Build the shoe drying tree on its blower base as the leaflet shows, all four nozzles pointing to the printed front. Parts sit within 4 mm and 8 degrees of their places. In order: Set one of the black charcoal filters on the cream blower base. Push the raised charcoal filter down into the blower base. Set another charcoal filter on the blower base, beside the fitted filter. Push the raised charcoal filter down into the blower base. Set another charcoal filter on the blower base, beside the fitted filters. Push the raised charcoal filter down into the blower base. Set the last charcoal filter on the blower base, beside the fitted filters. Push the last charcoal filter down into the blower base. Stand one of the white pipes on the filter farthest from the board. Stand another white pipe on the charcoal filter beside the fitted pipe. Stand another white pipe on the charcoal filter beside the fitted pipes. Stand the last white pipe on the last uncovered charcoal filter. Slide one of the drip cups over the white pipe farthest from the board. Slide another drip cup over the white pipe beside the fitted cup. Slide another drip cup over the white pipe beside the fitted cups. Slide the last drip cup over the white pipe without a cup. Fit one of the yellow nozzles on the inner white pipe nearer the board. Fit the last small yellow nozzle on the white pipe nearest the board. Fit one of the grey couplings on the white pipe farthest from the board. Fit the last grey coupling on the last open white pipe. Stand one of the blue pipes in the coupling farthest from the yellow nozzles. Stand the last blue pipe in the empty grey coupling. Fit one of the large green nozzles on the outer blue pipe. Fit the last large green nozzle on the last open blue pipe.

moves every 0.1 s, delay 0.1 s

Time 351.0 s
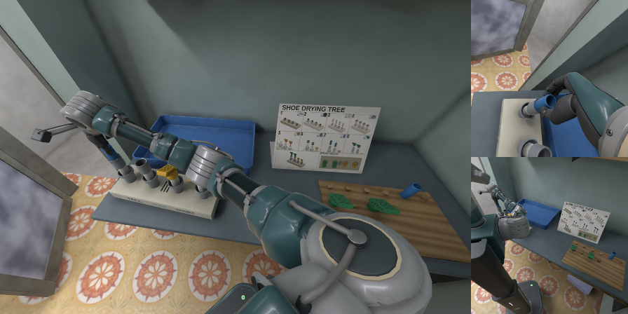C549 R387603350499600501427499568022t516527624i524564625m506565624r490543556l478541551e481584315 E463548

R501510499
R502506499
R502505499
hold
hold
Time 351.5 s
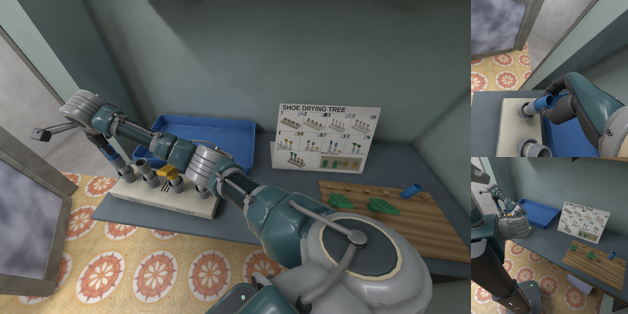C549 R388603350500600501427499568022t516527624i524563625m506565624r490543556l478541551e481583314 E463548

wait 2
Rt501517495i498492497m500492497
Rt500499500i500499500m500499500
Ri500501500m500501500
Rt500499500i500502500m500502500
Rt500499500i500502500m500502500
Rt500498500i500502500m500503500
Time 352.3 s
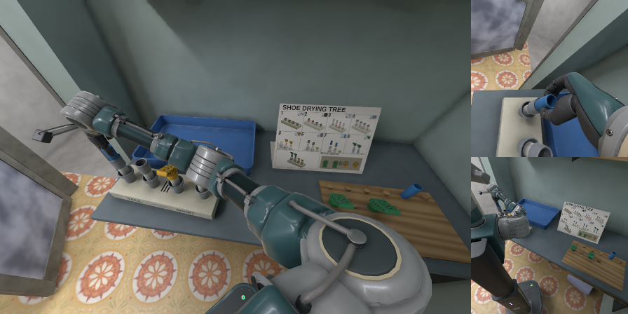C549 R389604350501600500427500568027t516524624i525566625m506566625r490543556l478541551e482584314 E463548

Rt500493500i500509500m500508500r500498503l500500502
Rt499492500i499512500m500510500r500497504l500499503
Ri499509500r500498506l501498506
Rr500500504
Rr500500503l500500503
